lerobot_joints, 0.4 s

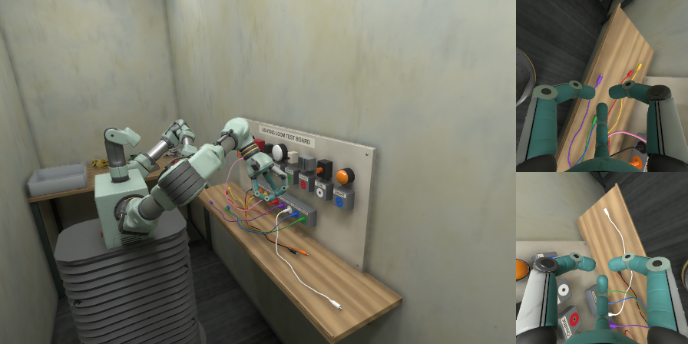R joints 157 55 -130 103 -138 132 42, 444 -476 284, 30 -51 -81, -41 70 -59, 22, tips 0 -19 133, 16 9 133, -16 10 132. L joints 124 17 -102 128 -127 139 112, 380 161 132, 30 56 -78, 37 68 63, 22, tips 0 19 133, 17 -10 132, -16 -9 133. Torso joints 216. Base. Camera 4 -1182 640, 44 84 -31, 88 -48 -4
{"right_j1.pos": 157.2, "right_j2.pos": 55.5, "right_j3.pos": -129.9, "right_j4.pos": 103.3, "right_j5.pos": -138.4, "right_j6.pos": 131.6, "right_j7.pos": 41.7, "right_grip.pos": 15, "right_thumb_x.pos": 0.0, "right_thumb_y.pos": -18.9, "right_thumb_z.pos": 132.8, "right_index_x.pos": 16.3, "right_index_y.pos": 9.4, "right_index_z.pos": 132.6, "right_middle_x.pos": -16.2, "right_middle_y.pos": 10.0, "right_middle_z.pos": 132.2, "left_j1.pos": 124.1, "left_j2.pos": 17.3, "left_j3.pos": -101.5, "left_j4.pos": 128.2, "left_j5.pos": -127.0, "left_j6.pos": 139.0, "left_j7.pos": 111.8, "left_grip.pos": 16, "left_thumb_x.pos": 0.0, "left_thumb_y.pos": 19.4, "left_thumb_z.pos": 133.0, "left_index_x.pos": 16.6, "left_index_y.pos": -9.6, "left_index_z.pos": 132.5, "left_middle_x.pos": -16.5, "left_middle_y.pos": -9.4, "left_middle_z.pos": 132.6, "t1.pos": 216.0, "forward.pos": 0.0, "left.pos": 0.0, "turn_left.pos": 0.0}

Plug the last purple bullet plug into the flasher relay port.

{"right_j1.pos": 157.3, "right_j2.pos": 55.5, "right_j3.pos": -129.9, "right_j4.pos": 103.4, "right_j5.pos": -138.4, "right_j6.pos": 131.7, "right_j7.pos": 41.7, "right_grip.pos": 15, "right_thumb_x.pos": 0.0, "right_thumb_y.pos": -18.8, "right_thumb_z.pos": 132.8, "right_index_x.pos": 16.5, "right_index_y.pos": 9.6, "right_index_z.pos": 132.3, "right_middle_x.pos": -16.7, "right_middle_y.pos": 10.1, "right_middle_z.pos": 132.4, "left_j1.pos": 111.8, "left_j2.pos": 16.2, "left_j3.pos": -104.3, "left_j4.pos": 122.5, "left_j5.pos": -129.7, "left_j6.pos": 141.2, "left_j7.pos": 126.8, "left_grip.pos": 16, "left_thumb_x.pos": 0.0, "left_thumb_y.pos": 19.1, "left_thumb_z.pos": 132.8, "left_index_x.pos": 16.4, "left_index_y.pos": -9.4, "left_index_z.pos": 132.3, "left_middle_x.pos": -16.3, "left_middle_y.pos": -9.2, "left_middle_z.pos": 132.5, "t1.pos": 216.0, "forward.pos": 0.1, "left.pos": 0.0, "turn_left.pos": 0.0}
